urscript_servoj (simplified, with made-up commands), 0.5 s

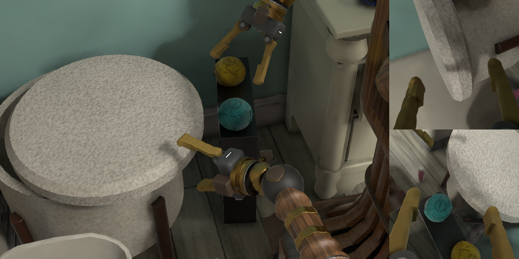R joints 120 26 -37 135 -68 71 158, 310 -359 484, 61 37 -70, 64 -76 15, 100. L joints 46 11 88 91 -23 38 -12, 437 -164 419, 63 -69 -35, -24 26 -94, 100. Torso joints 20. Camera 508 585 1281, -7 -70 -71, -98 16 -6
right: servoj([2.0961, 0.4452, -0.6373, 2.3519, -1.1953, 1.2350, 2.7585])
right: rq_move(0)
left: servoj([0.7944, 0.1849, 1.5290, 1.5864, -0.4011, 0.6598, -0.2173])
left: rq_move(0)
set_torso([0.020])

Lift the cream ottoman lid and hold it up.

right: servoj([2.0969, 0.4454, -0.6381, 2.3540, -1.1952, 1.2357, 2.7569])
left: servoj([0.7969, 0.0851, 1.5427, 1.4087, -0.4209, 0.5823, -0.1864])
